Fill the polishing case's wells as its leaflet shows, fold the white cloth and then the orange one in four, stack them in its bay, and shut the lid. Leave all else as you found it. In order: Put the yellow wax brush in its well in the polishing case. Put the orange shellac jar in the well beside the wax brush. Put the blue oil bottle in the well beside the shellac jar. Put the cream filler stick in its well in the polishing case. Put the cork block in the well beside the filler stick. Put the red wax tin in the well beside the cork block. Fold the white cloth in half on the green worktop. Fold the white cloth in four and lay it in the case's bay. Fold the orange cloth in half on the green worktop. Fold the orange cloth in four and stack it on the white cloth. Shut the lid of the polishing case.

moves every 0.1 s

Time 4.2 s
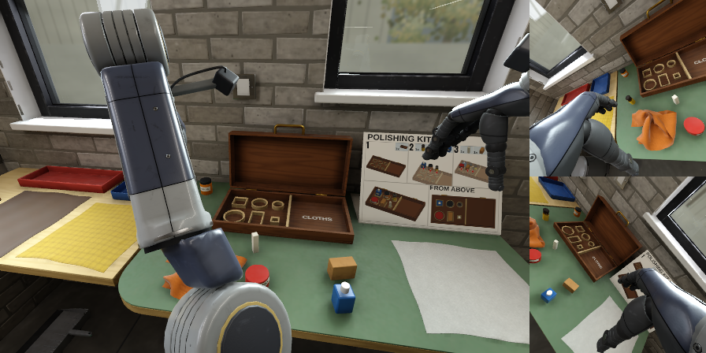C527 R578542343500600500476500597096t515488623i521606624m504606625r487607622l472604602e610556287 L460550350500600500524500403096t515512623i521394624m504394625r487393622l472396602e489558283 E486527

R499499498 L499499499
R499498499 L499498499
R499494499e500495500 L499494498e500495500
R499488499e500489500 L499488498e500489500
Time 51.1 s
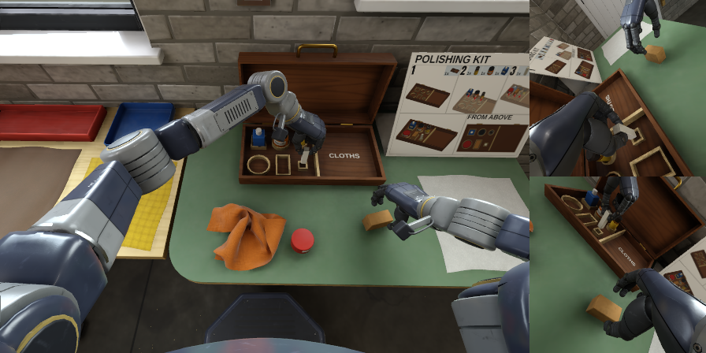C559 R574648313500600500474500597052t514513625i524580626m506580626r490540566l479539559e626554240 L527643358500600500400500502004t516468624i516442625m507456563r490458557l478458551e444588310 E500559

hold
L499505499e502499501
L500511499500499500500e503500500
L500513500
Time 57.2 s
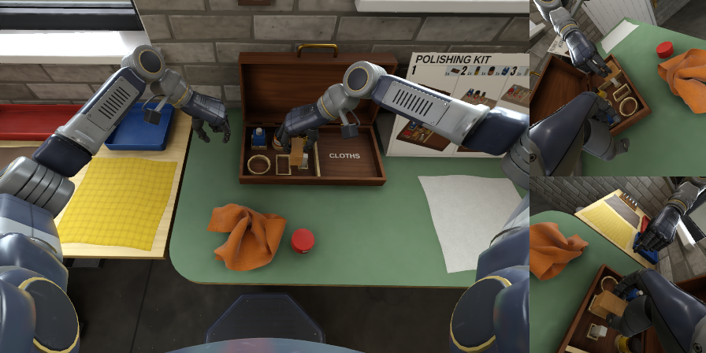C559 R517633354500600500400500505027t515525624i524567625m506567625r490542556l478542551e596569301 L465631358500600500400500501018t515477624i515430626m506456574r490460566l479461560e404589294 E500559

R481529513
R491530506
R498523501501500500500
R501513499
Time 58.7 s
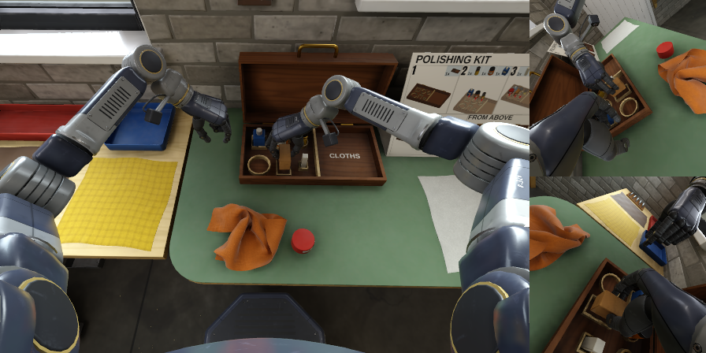C559 R512646358500600500400500501027t515525624i524567625m506567625r490542556l478542551e588578304 L465631358500600500400500501018t515477624i515430626m506456574r490460566l479461560e404589294 E500559

R500505498
R500510498t503516496i499491498r500501500e496503501
R500512498
R501512499500500500500
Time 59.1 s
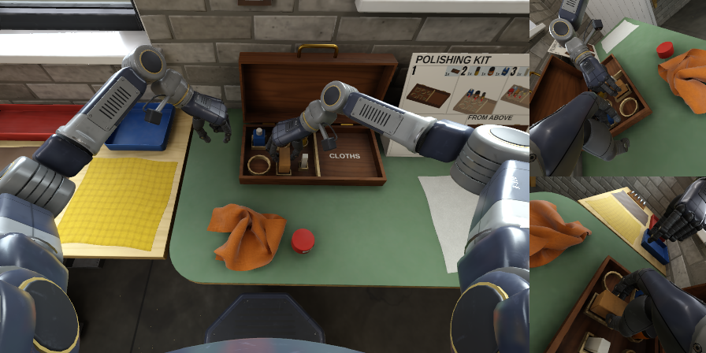C559 R512651358500600500400500501027t516525624i524567626m506567625r490543556l478542551e587579304 L465631358500600500400500501018t515477624i515430626m506456574r490460566l479461560e404589294 E500559

R500512499
R500510499
R500506499
hold
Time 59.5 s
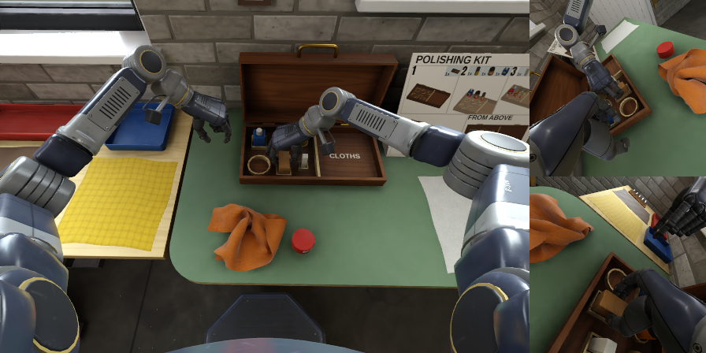C559 R512655358500600500400500501027t516525624i524566626m506567625r490543556l478542551e586582304 L465631358500600500400500501018t515477624i515430626m506456574r490460566l479461560e404589294 E500559

hold
Rt501512498i499493499m500495499
Rt500504500i500498500m500498500
Rt500499500i500501500m500501500
Rt500498500i500502500m500502500
Rt500497500i500503500m500503500
Rt500496500i500504500m500504500
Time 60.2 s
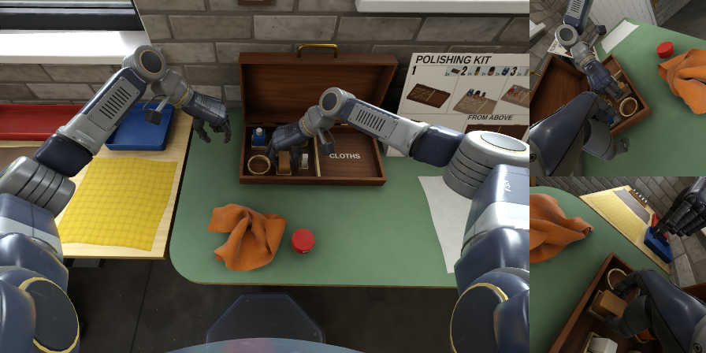C559 R512655358500600500400500501033t516521625i524569626m507570625r490543556l478542551e586582304 L465631358500600500400500501018t515477624i515430626m506456574r490460566l479461560e404589294 E500559

Rt500490500i500513500m500512500r500498503l500498504
Rt500483500i500520500m500519500r500499503l500499503
Rt499483499i499519499m500518500r500498506l501498506
Ri499511499r500499504
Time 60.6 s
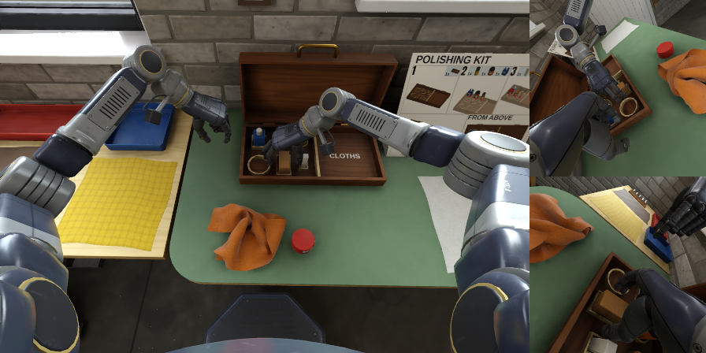C559 R512655358500600500400500501071t515504624i524590626m507590625r490541561l478539556e586582304 L465631358500600500400500501018t515477624i515430626m506456574r490460566l479461560e404589294 E500559

Rl500500503
Rt500499500r500500502l500500502
Rr500500502
Rr500500502
R500498498r500500502l501500501
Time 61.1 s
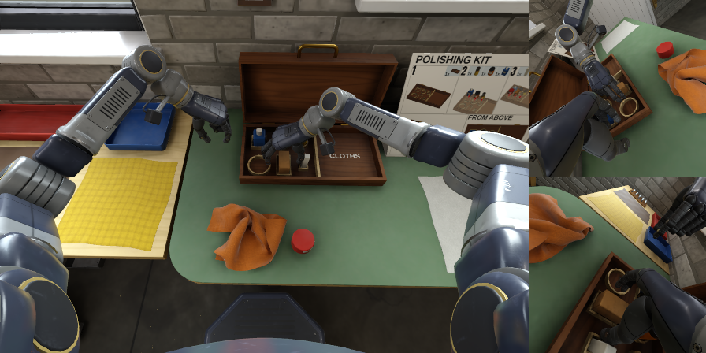C559 R512655358500600500400500501076t515501624i524592625m507592625r490541564l478539559e586582304 L465631358500600500400500501018t515477624i515430626m506456574r490460566l479461560e404589294 E500559

R500489498
R501478498
R502467491e513481500
R503463483500502500500e520477496
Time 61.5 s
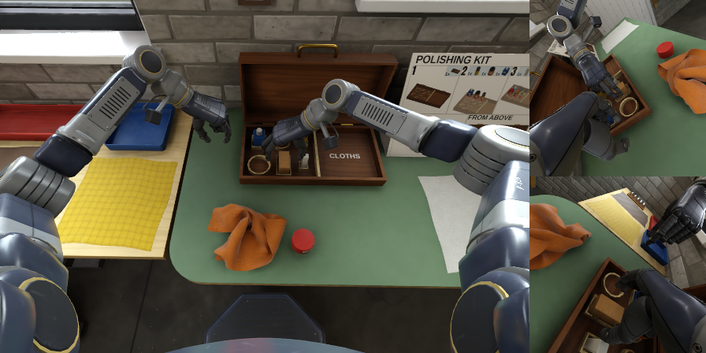C559 R512646356500600500400500502076t515501624i524592625m507592625r490541566l479539559e590577304 L465631358500600500400500501018t515477624i515430626m506456574r490460566l479461560e404589294 E500559

R505474475500509500500e525481489 L500499498
R506488470500515500500
R505498471500518500500
R504503474499518500500
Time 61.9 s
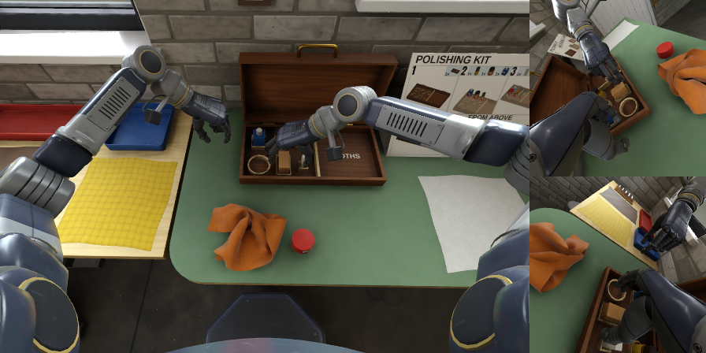C559 R515639345501600501402500521076t515501624i524592625m507592625r490541566l479539559e601570297 L465631358500600500400500501018t515477624i515430626m506456574r490460566l479461560e404589294 E500559

R504505477499518500500e514483491
R504505478500518500500
R503505479500518500500
R503504479499518501500
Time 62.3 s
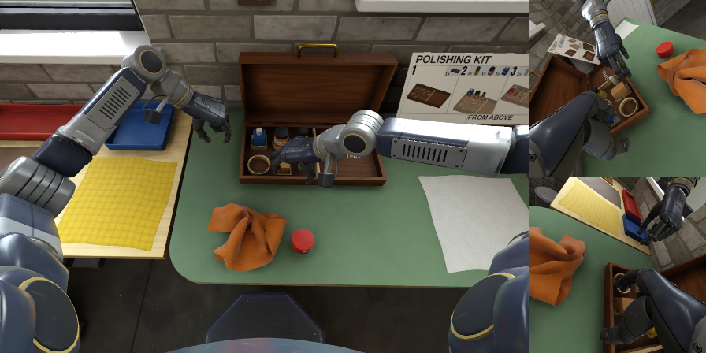C559 R517642336501600500411500546076t515501624i524592625m507592625r490541566l479539559e606562294 L465631358500600500400500501018t515477624i515430626m506456574r490460566l479461560e404589294 E500559

R503504479499518500500
R503504480500518500500
R503504482500518500500
R503504482500518500500e503534480
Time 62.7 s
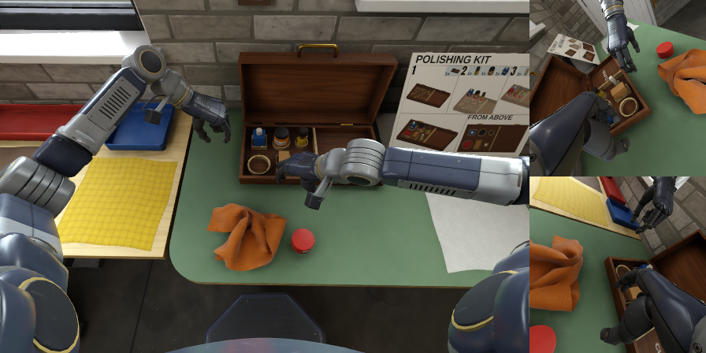C559 R518644327500600499427500568076t515501624i524592625m507592625r490541566l479539559e610572287 L465631358500600500400500501018t515477624i515430626m506456574r490460566l479461560e404589295 E500559

R503504482500518500500e500533481
R503504482501518499500e498533481
R503505481500518499500e495532481
R503505481500518500500e493529482
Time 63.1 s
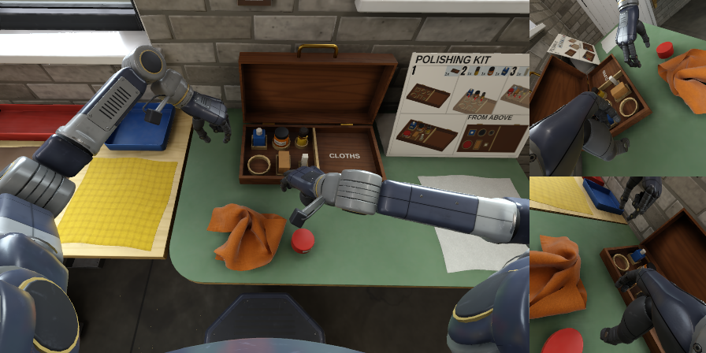C559 R519646320500600500448500585076t515501624i524592625m507592625r490541566l479539559e609587277 L465631358500600500400500501018t515477624i515430626m506456574r490460566l479461560e404589295 E500559

R504505480500518500500 L500500499
R504504479500518499500
R503505478500518499500
R503506477500517500500
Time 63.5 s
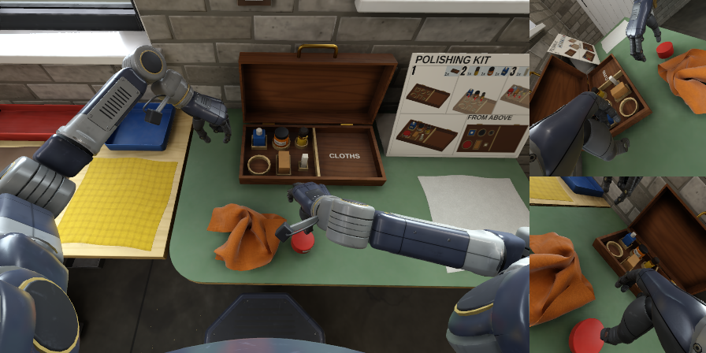C559 R521648311500600500474500596076t515501624i524592625m507592625r490541566l479539559e606599269 L465631358500600500400500501018t515477624i515430626m506456574r490460566l479461560e404589295 E500559

R504506476500516500500
R505505476500515499500
R504504479500512499500
R503504483500508500500
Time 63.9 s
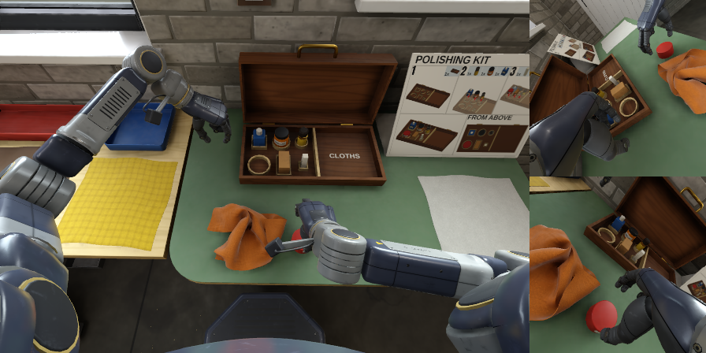C559 R523650301500600500496500600076t515501624i524592625m507592625r490541566l479539559e602606264 L465631358500600500400500501018t515477624i515430626m506456574r490460566l479461560e404589295 E500559

R501503490500504500500
hold
R500500499
hold
hold
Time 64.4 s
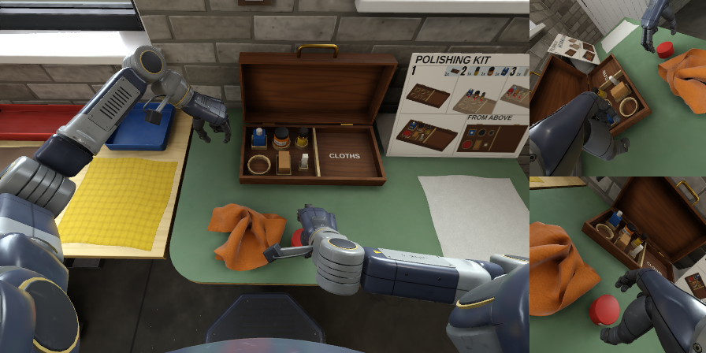C559 R523651299500600500499500600076t515501624i524592625m507592625r490541566l479539559e602606263 L465631358500600500400500501018t515477624i515430626m506456574r490460566l479461560e404589295 E500559

hold
R500508499t500506500i500495500m500495500
R500516499
R501518499t500506500i500495500m500495500
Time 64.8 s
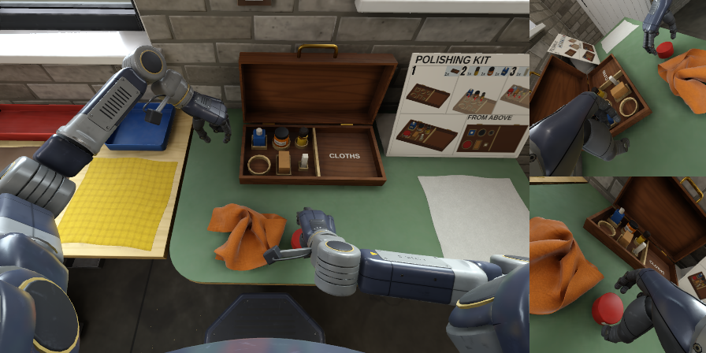C559 R523656299500600500499500600066t515506624i523588625m507587625r490541566l479539559e602606263 L465631358500600500400500501018t515477624i515430626m506456574r490460566l479461560e404589295 E500559

R500515499t500505500i500495500m500495500
R500509499t500505500i500495500m500495500
Rt500505500i500495500m500495500
Rt500504500i500495500m500495500
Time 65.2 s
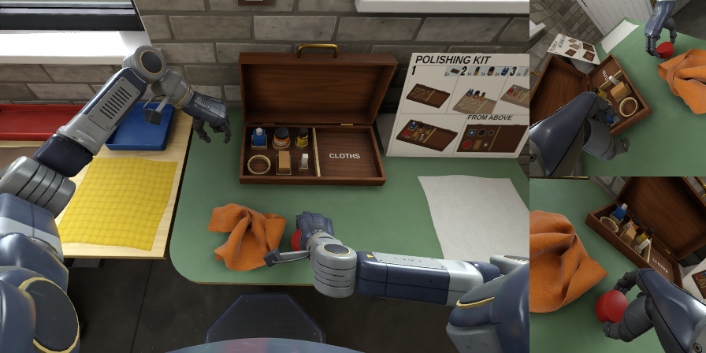C559 R523659299500600500499500600055t515512624i523582625m507582625r490541566l479539559e602606263 L465631358500600500400500501018t515477624i515430626m506456574r490460566l479461560e404589295 E500559

Rt500504500i500495500m500495500
Rt499500500i501500500m500499500
Rt500506500i500499500m500498499
Rt501512499i499496500m500496499r500500497l500500498
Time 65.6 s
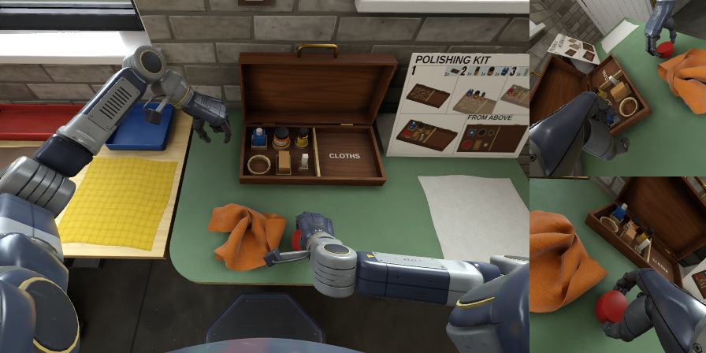C559 R523659299500600500499500600053t515513624i524581625m507580625r490541565l479539559e602606263 L465631358500600500400500501018t515477624i515430626m506456574r490460566l479461560e404589295 E500559

R500498499t501516498i499493499m500493498
R500489499t501514498r500500497l501500497
R500477499t501515498i500491499m500491498r500500497
R500465499l501500498
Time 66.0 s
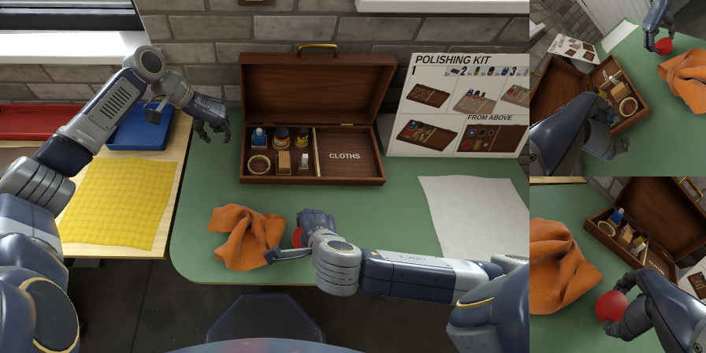C559 R523652299500600500499500600051t515514624i524580625m507580625r490541561l479539556e602606263 L465631358500600500400500501018t515477624i515430626m506456574r490460566l479461560e404589295 E500559

R499455500r500500497l500500498
R497451504l500500498
R494453511i499493499m499492499r500501497l500500498
R488466523500496499500e467520514
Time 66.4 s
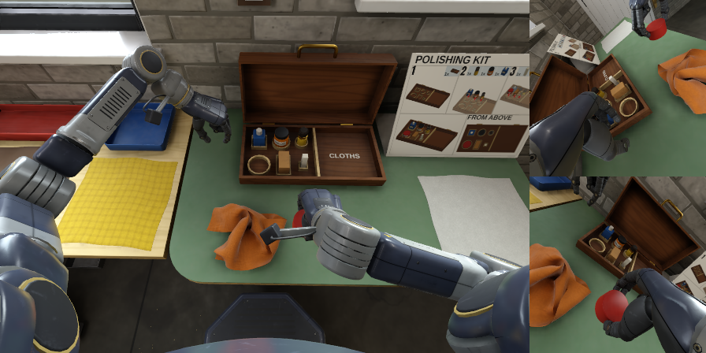C559 R521632303500600500498500600051t515514624i524580625m506580625r491541558l479539553e595612265 L465631358500600500400500501018t515477624i515430626m506456574r490460566l479461560e404589295 E500559

R482481535500492499500r499501498l500501498e471511522
R479495543500489500500e482501524
R478505546500486501500e492493524
R478509547501484501500r500501499l500501499e498488525
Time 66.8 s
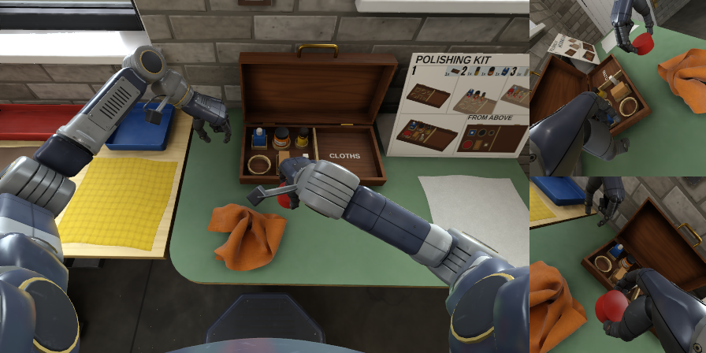C559 R512631321501600498479502598051t515514624i524580625m506580625r490542557l479540552e586613274 L465631358500600500400500501018t515477624i515430626m506456574r490460566l479461560e405589295 E500559

R478509547502484501500e498486526
R478509546502483501500e497484527
R479509546501483501500e495483527
R479510547501485501500e491482528
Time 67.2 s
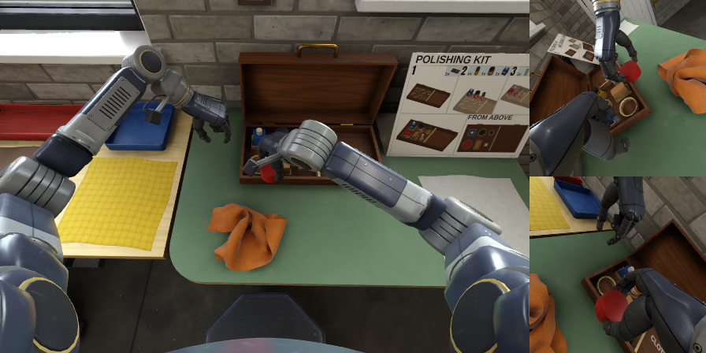C559 R502636341501600498455502589051t515514624i524580625m506580625r490542556l478541551e583607287 L465631358500600500400500501018t515477624i515430626m506456574r490460566l479461560e404589295 E500559

R479512546502487501500e487483526
R482519540502491501500e485489520
R487525532501495501500
R493524520
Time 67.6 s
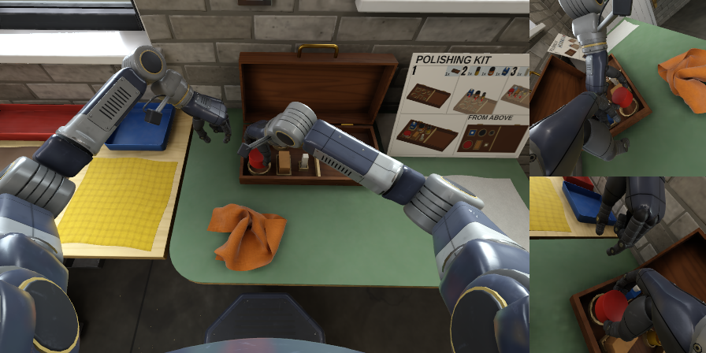C559 R494645356500600498444502583051t515514624i524580625m506580625r490542556l478541551e577602295 L465631358500600500400500501018t515477624i515430626m506456574r490460566l479461560e404589294 E500559

R498520509
R502512502
R502504500
R501499500501500500500
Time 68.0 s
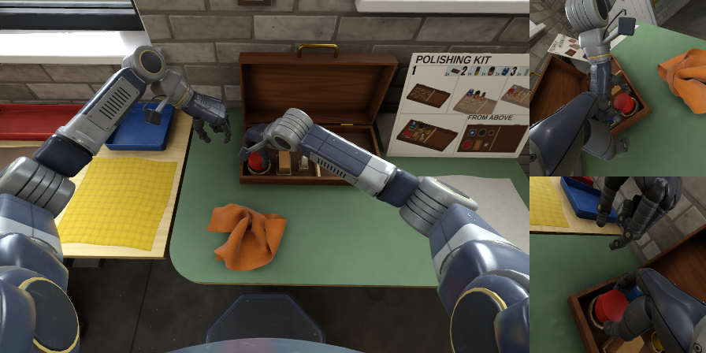C559 R493649358500600499445501583051t515514624i524580625m506580625r490542556l478541551e575603295 L465631358500600500400500501018t515477624i515430626m506456574r490460566l479461560e404589294 E500559

Rt499515498r500501499l500501500
hold
R501499499
R501502499
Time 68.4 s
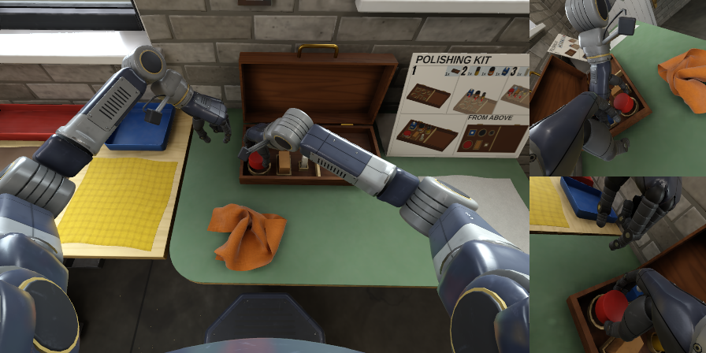C559 R493649358500600500444500583051t514514624i524580625m506580625r490543556l478542551e575603295 L465631358500600500400500501018t515477624i515430626m506456574r490460566l479461560e404589294 E500559

R502507499
R502511499
R502512500
R501512500
